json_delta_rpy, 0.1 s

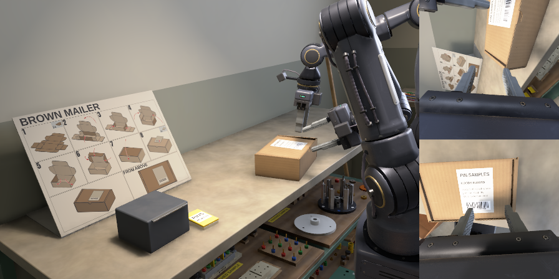R 425 -105 975, 14 3 -99, 22 -97 0, 57. L 333 21 979, 88 20 -43, -41 -9 -91, 50. Base. Camera -99 1005 1297, 61 -74 -28, -78 -62 -5

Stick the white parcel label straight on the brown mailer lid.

{"right": {"position": {"x": 0.3, "y": -16.5, "z": 8.4}, "grip": 0.54}}
